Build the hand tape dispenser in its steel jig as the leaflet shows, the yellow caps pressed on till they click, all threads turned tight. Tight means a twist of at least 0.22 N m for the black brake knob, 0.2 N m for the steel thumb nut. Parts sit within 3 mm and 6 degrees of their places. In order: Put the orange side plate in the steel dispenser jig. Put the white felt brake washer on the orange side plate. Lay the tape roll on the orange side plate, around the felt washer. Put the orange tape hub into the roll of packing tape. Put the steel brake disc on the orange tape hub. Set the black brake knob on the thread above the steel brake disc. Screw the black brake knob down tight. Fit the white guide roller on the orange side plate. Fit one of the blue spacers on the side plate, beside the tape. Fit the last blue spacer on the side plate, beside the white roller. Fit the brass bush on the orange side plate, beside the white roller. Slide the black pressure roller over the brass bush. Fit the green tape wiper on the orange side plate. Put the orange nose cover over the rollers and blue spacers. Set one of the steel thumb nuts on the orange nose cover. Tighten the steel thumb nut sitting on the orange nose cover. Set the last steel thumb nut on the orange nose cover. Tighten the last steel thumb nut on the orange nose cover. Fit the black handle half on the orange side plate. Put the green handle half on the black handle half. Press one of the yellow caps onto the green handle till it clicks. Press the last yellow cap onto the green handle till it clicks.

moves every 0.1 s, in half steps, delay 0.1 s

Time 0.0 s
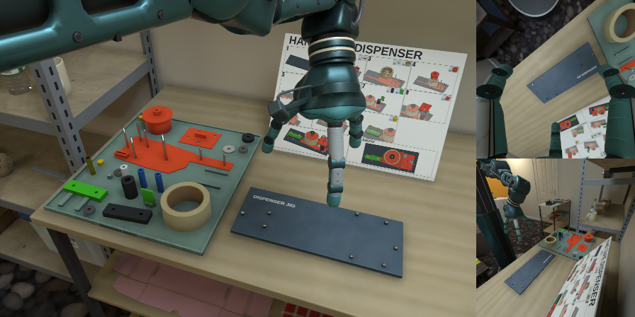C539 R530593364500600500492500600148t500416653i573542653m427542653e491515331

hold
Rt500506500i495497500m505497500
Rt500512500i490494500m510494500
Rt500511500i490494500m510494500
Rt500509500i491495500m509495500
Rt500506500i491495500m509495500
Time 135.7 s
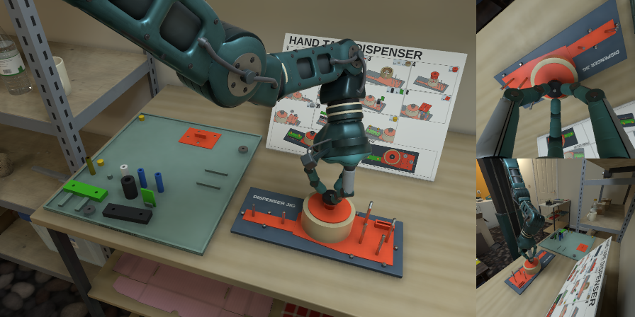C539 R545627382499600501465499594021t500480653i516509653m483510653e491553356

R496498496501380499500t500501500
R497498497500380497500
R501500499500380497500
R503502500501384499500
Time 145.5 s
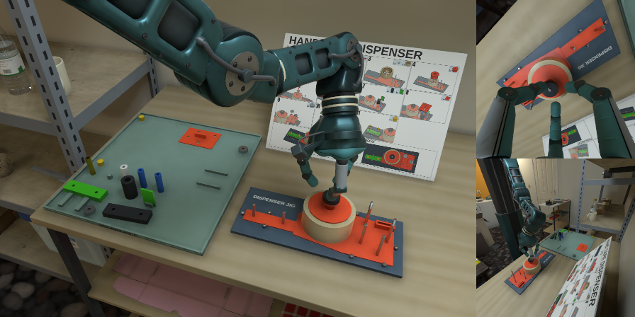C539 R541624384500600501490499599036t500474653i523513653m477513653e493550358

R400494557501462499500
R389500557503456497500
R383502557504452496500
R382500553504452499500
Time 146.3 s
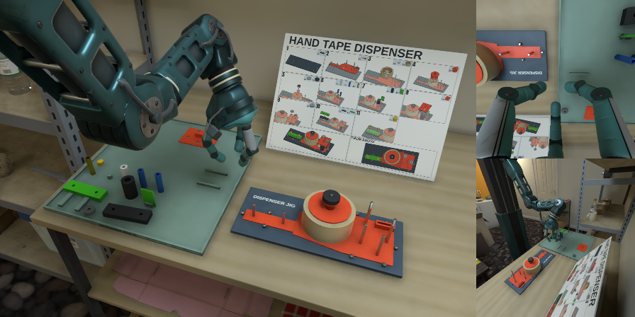C539 R494623406502600503431499572036t500474653i523513653m477513653e462565354

R376502533494448503500
R375500529497446503500
R374500524500446503500
R372500520501446501500
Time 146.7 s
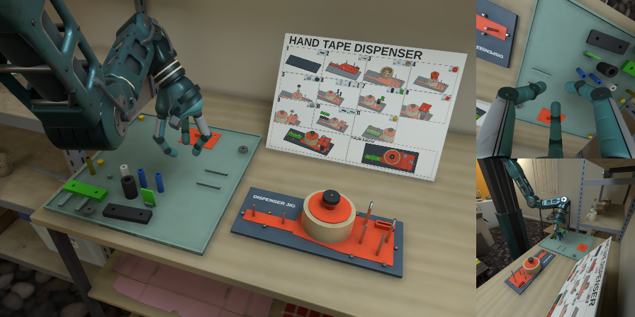C539 R463623413500600500407500536036t500474653i523513653m477513653e448566353

R375500517500448500500
R382502513501452501500
R395510509500458503500
R423530507500470503500
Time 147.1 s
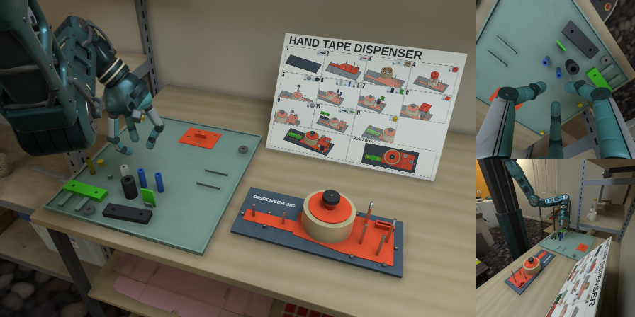C539 R438624416500600500400500501036t500474653i523513653m477513653e439566353

R453546506501482501500
R479546504501492501500
R494536503
R500522500
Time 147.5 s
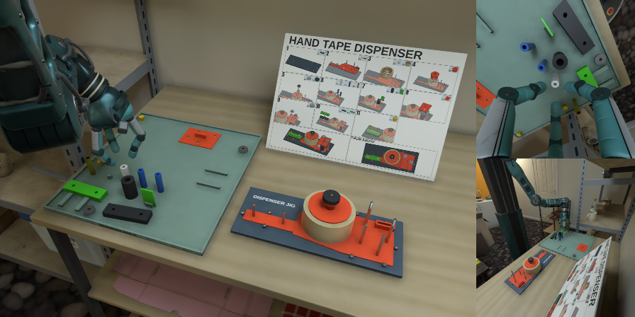C539 R432632417500600500400500492036t500474653i523513653m477513653e436565354

R501510499
R501504499
hold
hold
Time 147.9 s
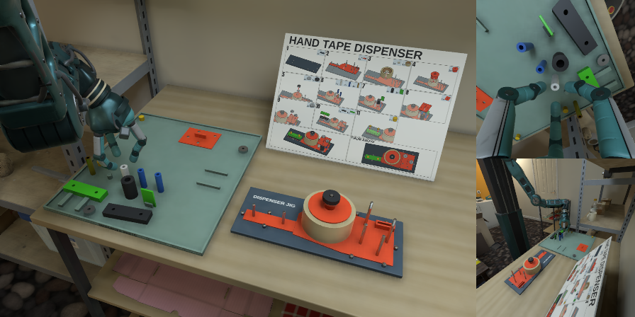C539 R432634417500600500400500492036t500474653i523513653m477513653e436565354

hold
R500508500t500503499i497498499m503498499
R501518499t500510496i488493495m512493495
R500526500t500503499i496498499m504498499
R500526500t500509497i489494495m511494495
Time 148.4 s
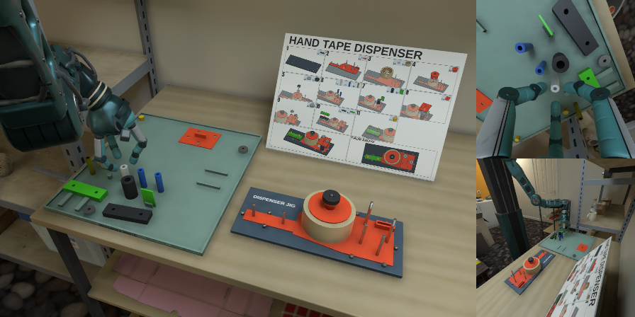C539 R432636417500600500400500492029t500477652i519511652m480511652e436565354

R500522500t500497502i504503502m496502502
R500514500
R500506500
R500502500
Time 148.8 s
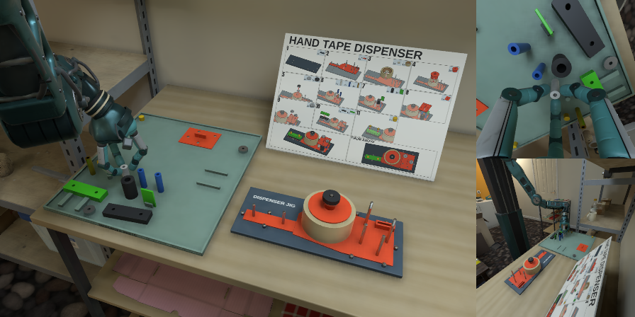C539 R432641417500600500400500492023t500479652i517510651m483510651e436564355

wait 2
Rt500503500i499499500m502499500
Rt500505500i497498500m503498500
hold
Rt500505500i497498500m504498500
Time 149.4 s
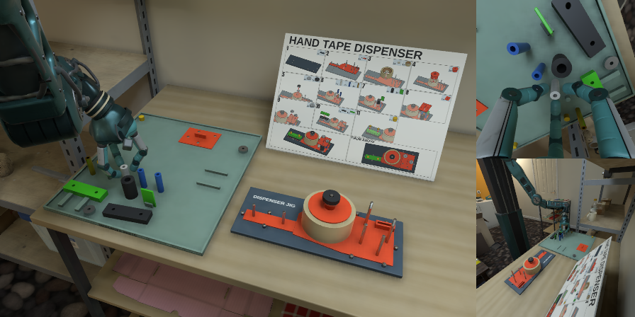C539 R432641417500600500400500492025t500480652i519511652m482510652e436564356

Rt500505500i497498500m504498500
Rt500505500i497498500
Rt500505500i497498500m504498500
Rt500500499i497498500m499500500
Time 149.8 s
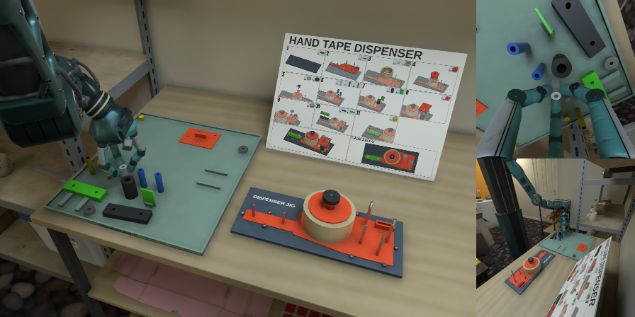C539 R432641417500600500400500492015t500486653i515509652m486508652e436564356

Rt500501499i499500499m501499499
Rt500505497i494497497m507496496
Rt500510496i491495495m512493494
Rt500508497m510494495
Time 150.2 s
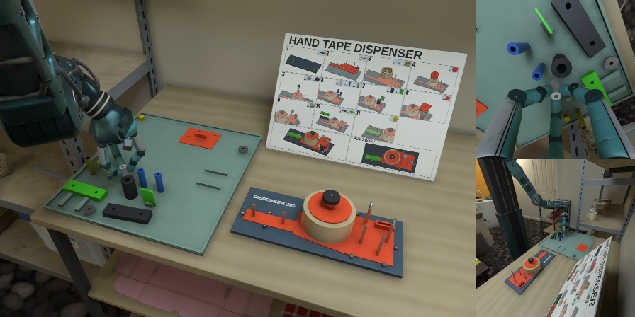C539 R432641417500600500400500492014t500486652i514508652m486508652e436564356

R500498500m509495496
R500484500
R501468499
R506448492
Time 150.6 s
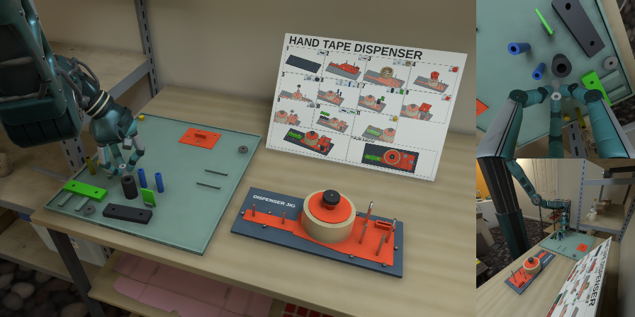C539 R432640417500600500400500492012t500487652i513507652m487508652e436564355

R516432485
R537426467499504499500m510494495
R560432450499508499500t500509496i490494495m511493494
R583458437499510501500t500510495i489494494m512493493
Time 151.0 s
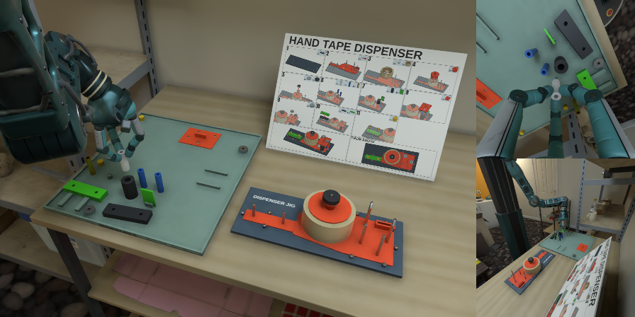C539 R436626413500600501400500493012t500487652i513507652m487507652e439567349

R599484427499512501500i488493494m513492493
R606500423499514499500t500510495
R605502424499516499500
R606502429499518499500
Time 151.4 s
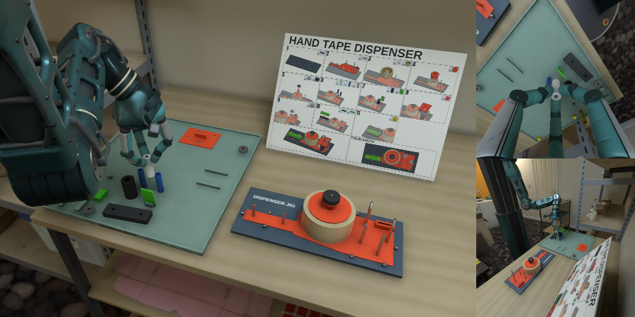C539 R455621399499600500400499502011t500488652i513507652m487507652e447572334

R607500436499518499500
R614500446499518499500
R621500459500520497500
R624502470500520497500
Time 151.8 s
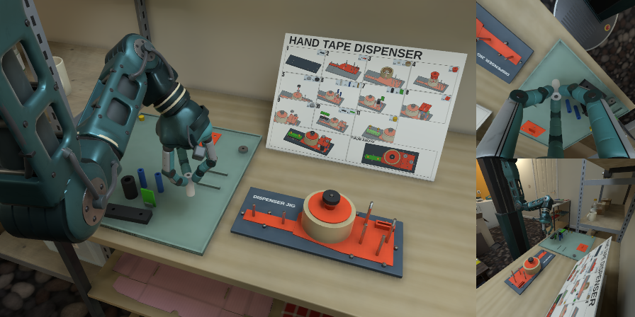C539 R478621385499600500401499515011t500488652i513507652m487507652e450573323

R626502479500518497500
R628500483499516499500
R629500484499514499500
R629500484500512497500
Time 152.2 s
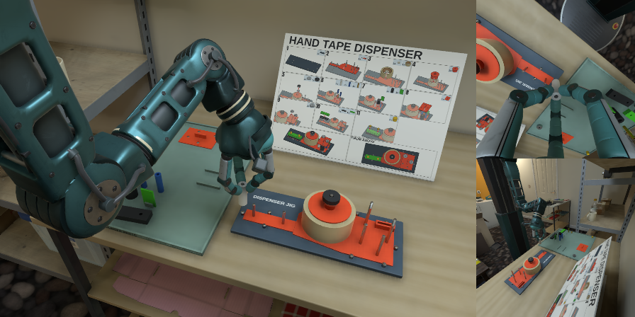C539 R505621379499600500404499528011t500488652i513507652m487507652e455573328

R629498481500512497500
R628496477500512497500
R625490474500510497500
R615468473500508497500
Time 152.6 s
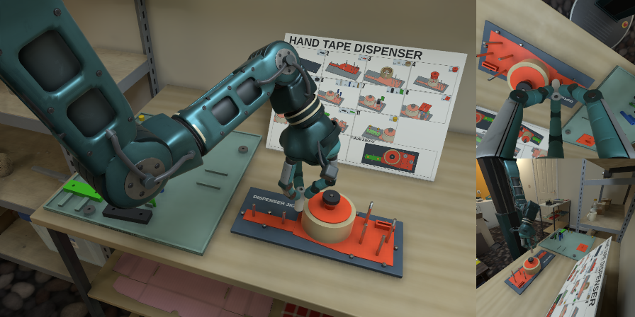C539 R535621374499600500407499537011t500488652i513507652m487507652e472568338

R605442474500508497500m513491492
R584424480499506499500m513491492
R561416486499504499500t500507497i493496496m508494495
R538420494m508494495
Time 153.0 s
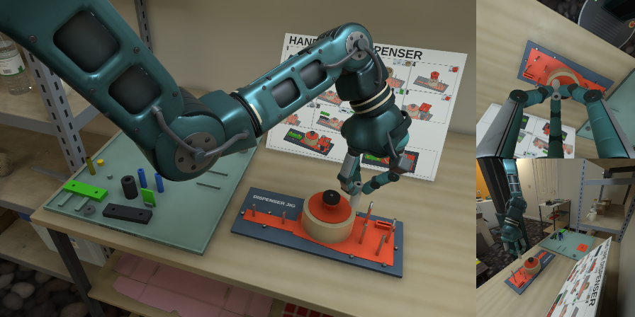C539 R554610369499600500409499542011t500488652i513507652m487507652e483563341

R521432499m508494495
R508454500m509493495
R503474500500502500500m509493495
Rm508493495
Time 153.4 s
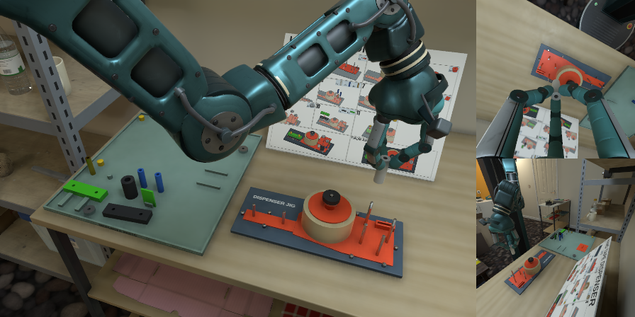C539 R559596368500600500409500542011t500487652i513507652m487508652e490559343

R500500500m508493495
R500504500m508493495
Rm508493495
Rm508493495
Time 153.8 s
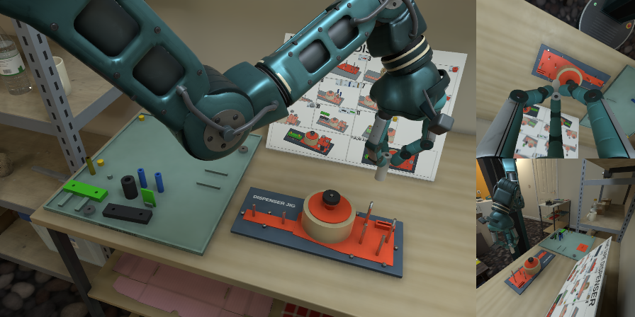C539 R559595368500600500410500543011t500487652i513507652m487508652e490559344

Rm508493495
Rm508493495
Rm508493495
R500502500m508493495
R500508500m508493495e500508500
R500522500m508493495e500522500
R500538500m508493495e500536500
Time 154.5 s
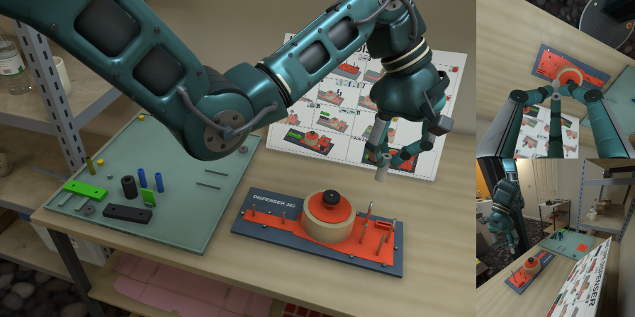C539 R560596368500600500410500543011t500487652i513507652m487507652e490559344

R500548500m508493495e499544499
R500550500m508493495e499546499
R500548500m508493495e499546499
R500546500m508493495e500544500
